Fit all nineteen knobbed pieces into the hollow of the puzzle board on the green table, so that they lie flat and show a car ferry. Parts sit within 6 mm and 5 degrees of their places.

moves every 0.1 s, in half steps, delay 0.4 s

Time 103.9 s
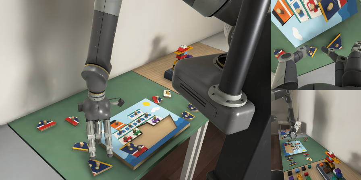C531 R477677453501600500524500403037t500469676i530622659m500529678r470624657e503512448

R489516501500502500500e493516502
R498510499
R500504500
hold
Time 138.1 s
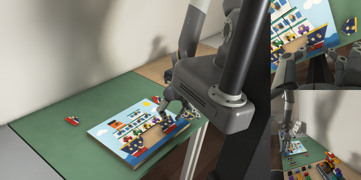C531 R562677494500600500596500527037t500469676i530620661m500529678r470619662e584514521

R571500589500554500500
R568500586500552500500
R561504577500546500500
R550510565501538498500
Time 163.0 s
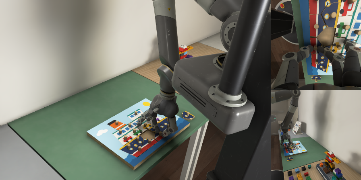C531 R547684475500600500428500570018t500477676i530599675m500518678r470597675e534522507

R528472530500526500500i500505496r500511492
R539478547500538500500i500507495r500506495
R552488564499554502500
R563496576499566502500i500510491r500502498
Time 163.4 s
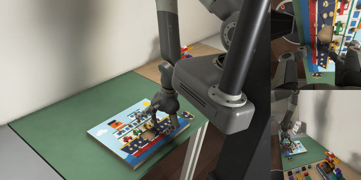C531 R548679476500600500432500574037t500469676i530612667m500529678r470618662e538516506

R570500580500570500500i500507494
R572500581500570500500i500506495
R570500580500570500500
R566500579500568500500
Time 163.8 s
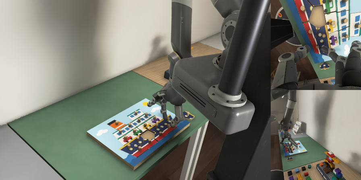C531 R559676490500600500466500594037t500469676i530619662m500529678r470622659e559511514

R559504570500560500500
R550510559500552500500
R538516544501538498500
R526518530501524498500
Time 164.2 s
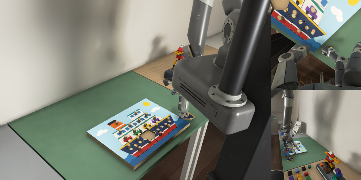C531 R575676507500600500519500598037t500469676i530625657m500529678r470623659e581508518

R513518517502514501500
R506516508502508501500
R503510503
R500504500
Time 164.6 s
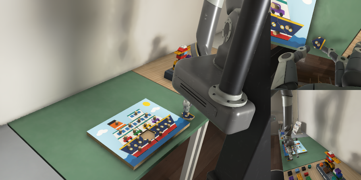C531 R584679518500600499548500588037t500469676i530625657m500529678r470623659e588511519

R498502499
hold
hold
hold
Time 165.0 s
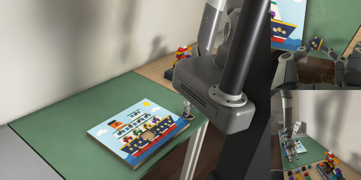C531 R585681519500600500551500586037t500469676i530625657m500529678r470623659e591513521

R500510500t500504500m500496500r500502498
R501520498m500495500
R502522501t500505500
R502520501t500504500m500495500
R500514500t500504500m500495500
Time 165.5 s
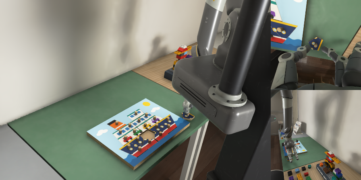C531 R584682519500600500551500586037t500469676i530625657m500529678r470623659e591515521

R501510498t500504500m500495500
R500504500t500504500m500495500
R500502500t500504500m500495500
Rt500504500m500495500
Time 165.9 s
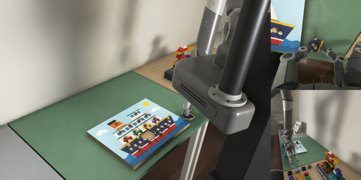C531 R585686519500600500551500586026t500474676i530625657m500523678r470622660e592519523

R500500500t500504500m500495500
Rt500504500m500495500
R500498500t500504500m500495500
R500492500t500501499m500497498
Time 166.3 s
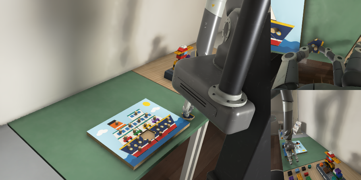C531 R585687519500600500551500586016t500478676i530625657m500517678r470622660e592520523

R498486499t500505498i500497502m500491496r500500499
R494478494500494500500t500508496i500493506m500486493r500496504
R486470485500486500500i500490508r500493506
R469462473500472500500t500509497i500492506r500493506
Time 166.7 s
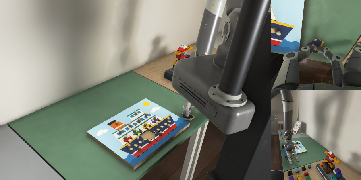C531 R585687519500600500551500586010t500481676i530625657m500514679r470622660e592519523

R451462458498456499500i500495504r500493505
R431468441498436499500i500498501r500494504
R417476428500424500500e406480477
R411486419500418500500i500499500e390492476
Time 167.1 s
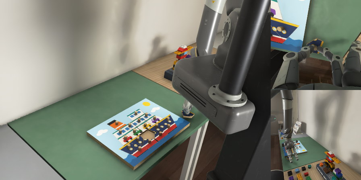C531 R582681517500600500544500590007t500482675i530613667m500513677r470616664e588513520

R409494419500416500500i500495503r500502498e379502470
R410498421500418500500i500493504e379506459
R414500425500420500500e386506451
R420502429500426500500e398504447
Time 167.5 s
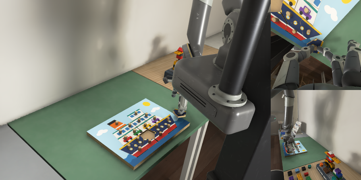C531 R566675503500600500495500600007t500482675i530608670m500513677r470605672e567508515

R429502436498434499500i500496502e403504436
R441506449498446499500e419506441
R456510462500462500500
R474514477499476502500i500497501
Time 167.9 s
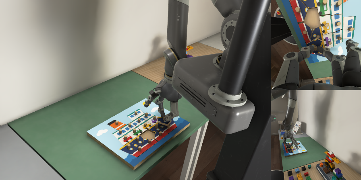C531 R547675486500600500436500577007t500482675i530602673m500513677r470602674e541509504

R489516490499488502500
R495514496500496500500
R498512499500498500500i500497501
R500510500
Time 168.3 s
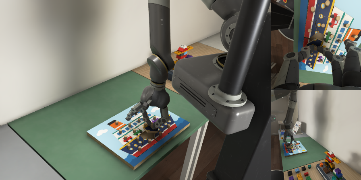C531 R535676475500600500413500549007t500482675i530599675m500513677r470602674e527511494

R500508500
R500504500
R500502500
hold
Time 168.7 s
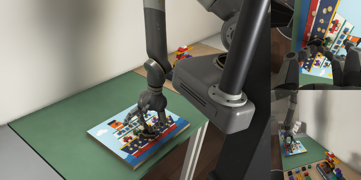C531 R534680474500600500411500545007t500482675i530595676m500513677r470602674e525514495

hold
hold
R499504502500502500500
R501508504500504500500
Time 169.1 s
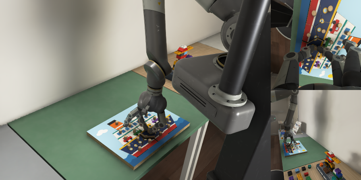C531 R534681474500600500411500545007t500482675i530594676m500513677r470602674e525515495

R501512503500504500500
R500514500
R500512500
R500510500
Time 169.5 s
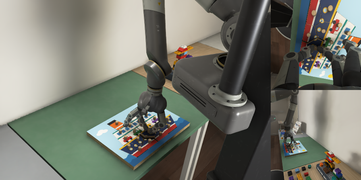C531 R534681475500600500411500546007t500482675i530594676m500513677r470602674e525516496

R499506502
R499504502
hold
hold
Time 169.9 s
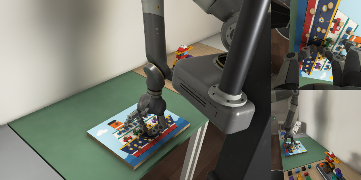C531 R534684475500600500412500547007t500482675i530594676m500513677r470602674e524519497

Rt500506498m500490497r500505497
R500500500t500502499m500497499r500502499
Rt500499500m500501500r500501500
R500500500t500498500m500502500r500499500
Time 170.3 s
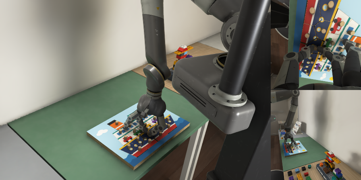C531 R534685475500600500412500547007t500482675i530594676m500513677r470602674e524520497

Rt500497500m500503500
R500498500t500496500m500504500r500497502
R500490500t500488500i500514493m500513500r500510494
R502482501t500484500i500520489m500518500r500515490
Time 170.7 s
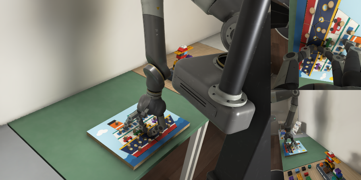C531 R534685475500600500412500547011t500481675i530594676m500514678r470602674e524520497

R502474501t500487500i500522486r500515489
R500464500i500516489r500508494
R497446503i500511491r500505496
R494432506i500506495r500505496
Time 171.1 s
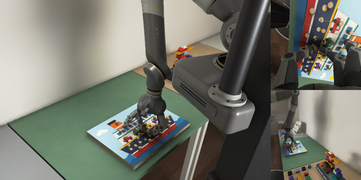C531 R534683475500600500412500547032t500471676i530606671m500526678r470609669e525517497

R490426511i500502498r500505496
R484428518r500505496
R479434525i500505496r500505496
R478438527r500505496
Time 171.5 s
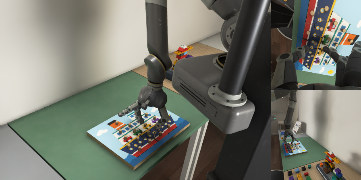C531 R533671476500600500412500547048t500463676i530621661m500534678r470615665e529504490

R479442525i500503497r500505495
R483446520
R487454513r500504496
R494464506
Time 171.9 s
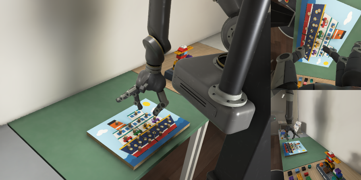C531 R529656481500600500412500547048t500463676i530624658m500534678r470621661e535488478

R499480504
hold
hold
R498500499
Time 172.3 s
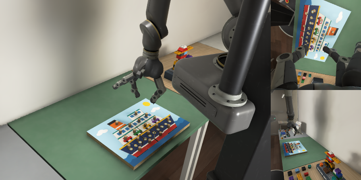C531 R526645483500600500412500547048t500463676i530625657m500534678r470621661e540480468

hold
Rr500505496
hold
hold
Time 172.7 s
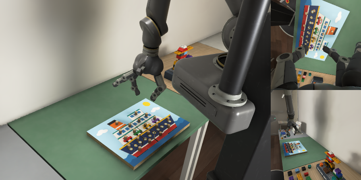C531 R526645484500600500412500547048t500463676i530625657m500534678r470621660e540479467

Rr500501499
hold
hold
hold
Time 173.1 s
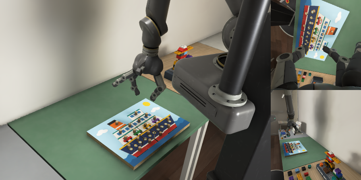C531 R526645484500600500412500547048t500463676i530625657m500534678r470625657e540479467

hold
hold
hold
hold
